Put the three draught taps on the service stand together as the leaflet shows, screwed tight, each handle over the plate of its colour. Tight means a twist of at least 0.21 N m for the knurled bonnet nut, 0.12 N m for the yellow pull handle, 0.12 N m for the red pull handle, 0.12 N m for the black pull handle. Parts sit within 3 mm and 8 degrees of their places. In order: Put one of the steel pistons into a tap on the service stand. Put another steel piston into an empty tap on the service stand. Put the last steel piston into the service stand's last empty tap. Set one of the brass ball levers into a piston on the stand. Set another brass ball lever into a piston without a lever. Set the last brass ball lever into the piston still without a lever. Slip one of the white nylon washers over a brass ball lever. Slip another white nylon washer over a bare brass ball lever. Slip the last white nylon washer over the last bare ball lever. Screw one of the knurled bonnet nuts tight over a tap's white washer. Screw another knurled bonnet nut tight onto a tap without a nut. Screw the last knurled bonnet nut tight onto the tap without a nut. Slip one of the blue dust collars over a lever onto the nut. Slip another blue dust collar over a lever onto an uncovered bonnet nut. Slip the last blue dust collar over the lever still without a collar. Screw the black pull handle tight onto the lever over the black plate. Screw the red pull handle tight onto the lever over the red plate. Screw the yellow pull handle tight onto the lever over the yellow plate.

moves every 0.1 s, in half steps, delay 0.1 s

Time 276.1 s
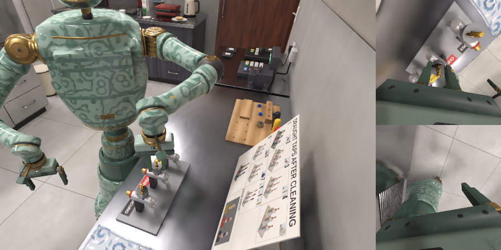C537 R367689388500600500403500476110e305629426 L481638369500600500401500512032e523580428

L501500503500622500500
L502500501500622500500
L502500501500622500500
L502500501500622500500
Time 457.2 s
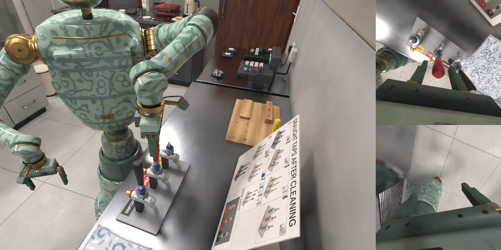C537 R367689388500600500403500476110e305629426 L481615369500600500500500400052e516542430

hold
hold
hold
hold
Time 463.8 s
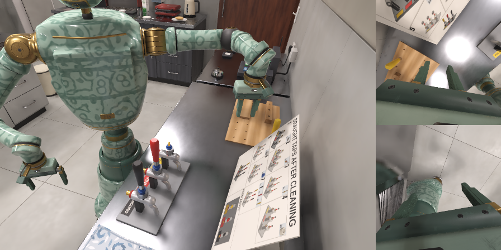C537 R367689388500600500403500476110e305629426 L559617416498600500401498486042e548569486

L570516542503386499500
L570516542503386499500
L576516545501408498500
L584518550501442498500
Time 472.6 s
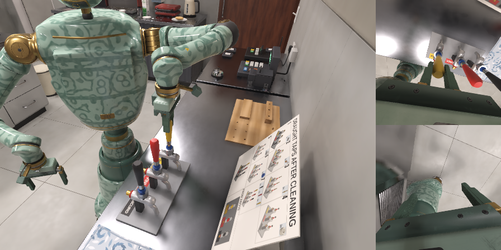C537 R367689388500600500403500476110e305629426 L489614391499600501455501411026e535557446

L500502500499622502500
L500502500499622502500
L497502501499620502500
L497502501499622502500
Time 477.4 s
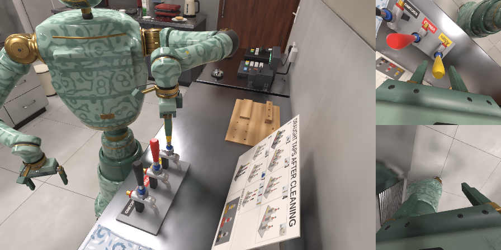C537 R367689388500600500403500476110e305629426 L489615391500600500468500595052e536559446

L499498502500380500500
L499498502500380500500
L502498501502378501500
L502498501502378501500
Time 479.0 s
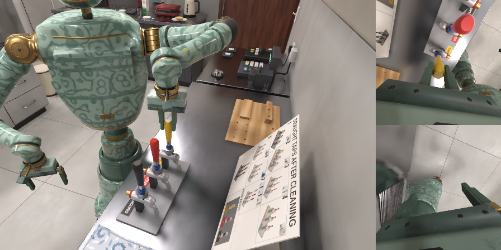C537 R367689388500600500403500476110e305629426 L489615391500600501407500537026e535555446

L500500500499622502500
L499500502499622502500
L499500502499622502500
L500500500499622502500
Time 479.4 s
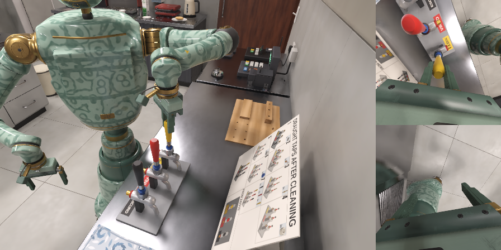C537 R367689388500600500403500476110e305629426 L489615391500600500471500596026e536562445

L500500500501622503500
L499500502499620502500
L499500502499620502500
L500500500500622500500
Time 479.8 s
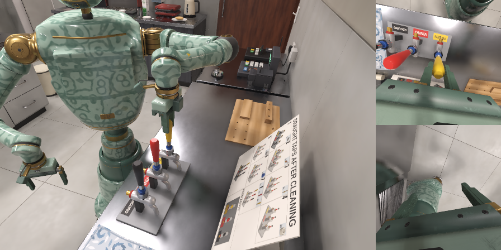C537 R367689388500600500403500476110e305629426 L489615391500600500547500588026e537567445

L500500500499622502500
L500500500499622502500
L497500501499622502500
L497500501499622502500
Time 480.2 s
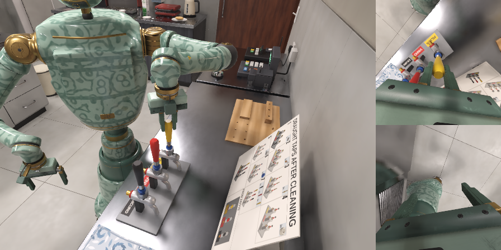C537 R367689388500600500403500476110e305629426 L489615391501600501600499506026e536575443

L497500501499622502500
L497500501501622503500
L497500501501622503500
L499500502500614504500
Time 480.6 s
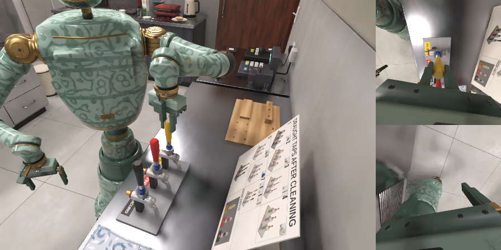C537 R367689388500600500403500476110e305629426 L489615391501600500575499434026e535580442

L497500501501572503500
hold
hold
hold
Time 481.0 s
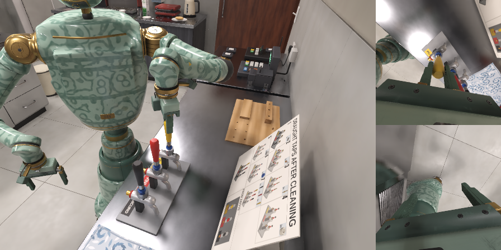C537 R367689388500600500403500476110e305629426 L489615391500600500530500405026e534584442

L499498502502500501514
L499498502501500503512
L500500500
hold
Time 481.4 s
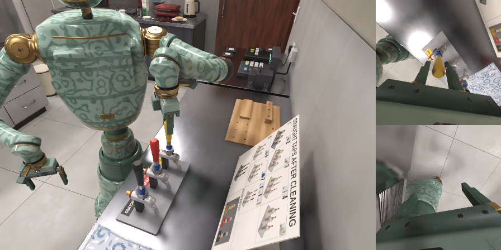C537 R367689388500600500403500476110e305629426 L489615391499600500530500404038e534584442

L500500500500492500514
L499498502501450498500
L499498502501404498500e507476504
L500498500501382498500
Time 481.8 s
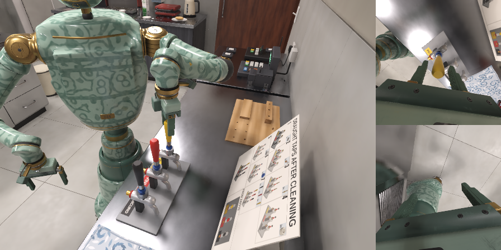C537 R367689388500600500403500476110e305629426 L489615391500600501552501415052e535581442

L500500500501378498500
L502498501500378500500
L501498503498380499500
L499498502501380498500
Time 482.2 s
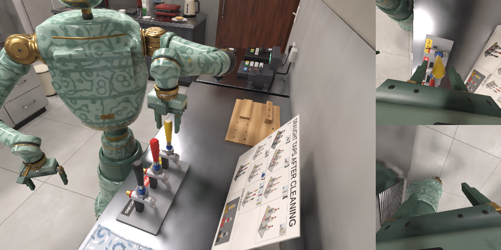C537 R367689388500600500403500476110e305629426 L489615391499600500599501487052e536574444

L500498500501378498500
L500498500500378500500
L500500500500378500500
L501500503500378500500
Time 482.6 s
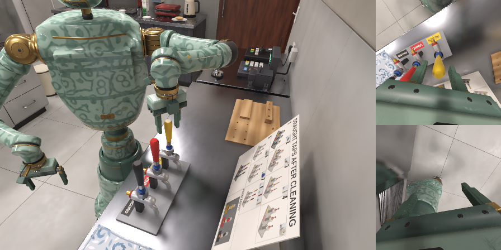C537 R367689388500600500403500476110e305629426 L489615391500600500572500570052e536567445

L500498500501378498500
L500498500501378498500
L500498500500380500500
L499498502500380500500
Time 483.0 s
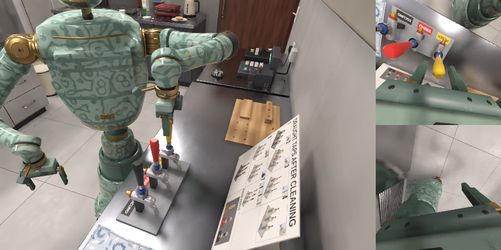C537 R367689388500600500403500476110e305629426 L489615391500600500501500600052e536562445

L501498503500378500500
L500500500500378500500
L500500500500378500500
L500498500502378501500
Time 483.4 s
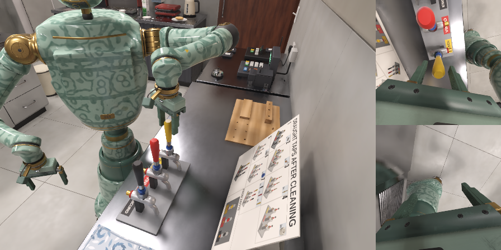C537 R367689388500600500403500476110e305629426 L489615391500600500416500554052e535554446

L499498502502380501500
L499498502501380498500
L500498500501386498467
L500498500500428500500
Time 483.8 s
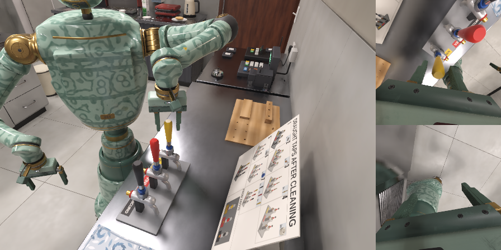C537 R367689388500600500403500476110e305629426 L489615391500600501405500469052e532547447

L502500501500474500500
hold
L499500502500508500500
L499500502500550500491
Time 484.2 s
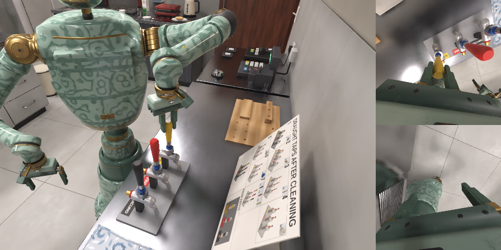C537 R367689388500600500403500476110e305629426 L489615391500600501414500450026e532547447

L499500502500596500500
L499500502500618500500
L499500502499622502500
L499500502499622502500
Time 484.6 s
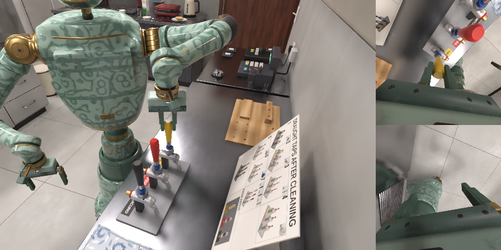C537 R367689388500600500403500476110e305629426 L489615391500600500401500516026e534553446

L499500502499622502500
L499500502499622502500
L499500502499622502500
L502500501501622503500
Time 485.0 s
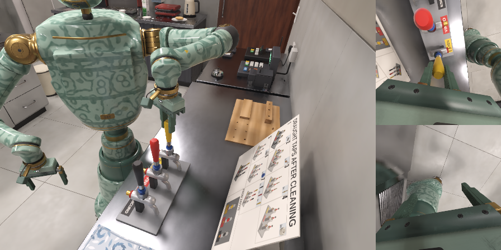C537 R367689388500600500403500476110e305629426 L489615391500600500451500587026e536560445

L502500501501622503500
L500500500500620500500
L500500500500620500500
L500500500499622502500
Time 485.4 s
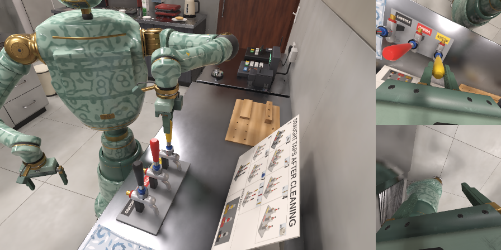C537 R367689388500600500403500476110e305629426 L489615391500600500537500593026e536567445

L500500500499622502500
L500500500499622502500
L500500500499622502500
L500500500499622502500
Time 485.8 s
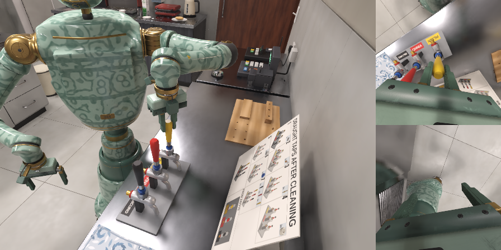C537 R367689388500600500403500476110e305629426 L489615392500600500596500529026e536573444

L498500499499622502500
L498500499499622502500
L498500499501622503500
L498500499501622503500
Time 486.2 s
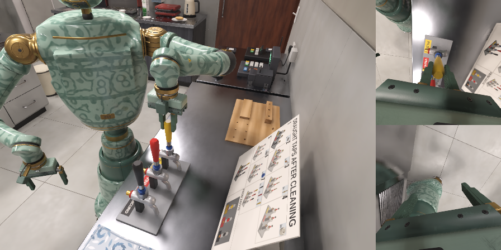C537 R367689388500600500403500476110e305629426 L489615392501600500588499452026e536578443

L498500499500614504500
L497500501501572503500
L497500501499526502500
hold
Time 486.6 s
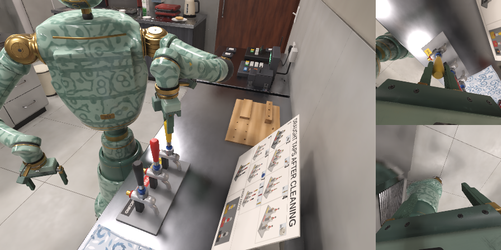C537 R367689388500600500403500476110e305629426 L489615391500600500532500405026e534584442

L497500501502500501500
hold
hold
L497500501502500501514
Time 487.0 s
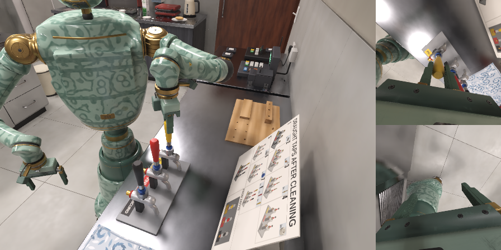C537 R367689388500600500403500476110e305629426 L489615391500600500530500405026e534584442

L497500501502500501512
hold
hold
L502498501500492500514
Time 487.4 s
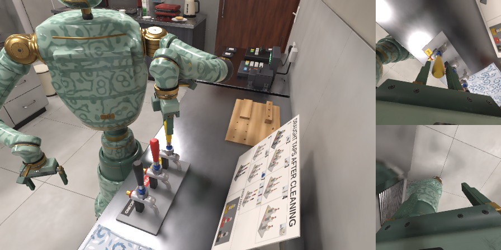C537 R367689388500600500403500476110e305629426 L489615391500600501530501404038e534584441

L500498500500450500500
L500500500500404500500
L499498502500382500500
L499498502501378498500
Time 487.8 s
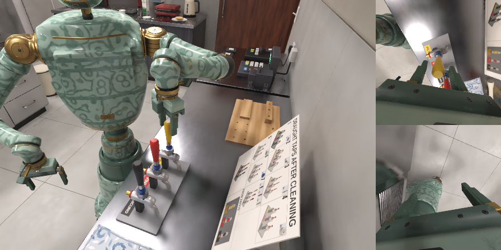C537 R367689388500600500403500476110e305629426 L489615391500600500577501437052e535579443

L500498500501378498500e504472505
L500500500501378498500
L501500503500380500500
L502498501498380499500
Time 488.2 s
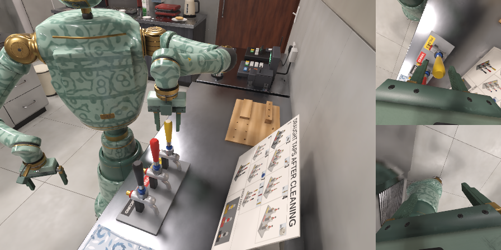C537 R367689388500600500403500476110e305628426 L489615391500600501598500521052e536573444

L500498500501378498500
L500498500501378498500
L500498500500380500500
L499498502500378500500
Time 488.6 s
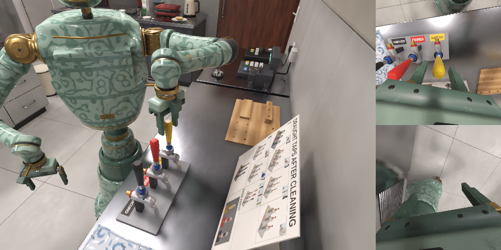C537 R367689388500600500403500476110e305629426 L489615391500600500545500589052e536566445

L499498502500378500500
L500498500501380498500
L500500500501380498500
L499500502500378500500
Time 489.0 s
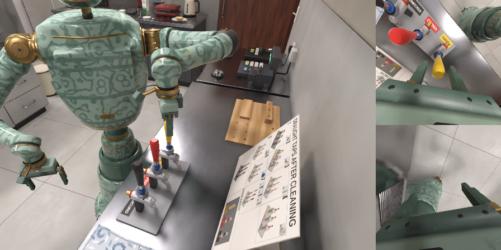C537 R367689388500600500403500476110e305628426 L489615391500600500468500595052e536561445

L501498503500378500500
L502498501500378500500
L500498500500378500500
L500498500500380500500
